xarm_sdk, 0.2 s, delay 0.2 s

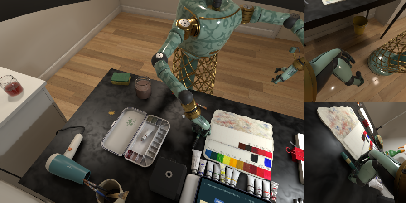R 506 -314 740, 10 -15 -98, 80 59 -1, 0, tips 15 29 90, 16 48 91, 5 36 54. L 351 255 737, -69 -1 -73, -55 67 51, 17, tips 13 -19 90, 14 -59 92, 5 -36 62. Camera 816 -648 1475, -59 23 -77, 39 92 -2
right.set_servo_cartesian([506.1, -313.5, 739.9, -179.6, 10.1, 126.5])
right.set_gripper_position(4)
right.move_thumb(14.6, 29.0, 89.8)
right.move_index(16.1, 47.5, 90.9)
right.move_middle(5.4, 36.4, 53.6)
left.set_servo_cartesian([351.2, 255.1, 737.1, 145.1, -27.7, -122.5])
left.set_gripper_position(177)
left.move_thumb(13.4, -18.5, 90.4)
left.move_index(14.1, -59.3, 91.7)
left.move_middle(5.2, -36.4, 62.1)

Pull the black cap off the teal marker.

right.set_servo_cartesian([494.0, -302.5, 779.3, -183.0, 7.3, 133.6])
right.set_gripper_position(0)
right.move_thumb(15.2, 34.1, 87.7)
right.move_index(16.3, 43.3, 88.6)
right.move_middle(5.4, 37.2, 52.8)
left.set_servo_cartesian([364.5, 157.9, 786.2, 172.5, -32.2, -140.9])
left.set_gripper_position(178)
left.move_thumb(13.4, -18.7, 90.1)
left.move_index(14.1, -59.5, 91.8)
left.move_middle(5.4, -36.4, 62.7)
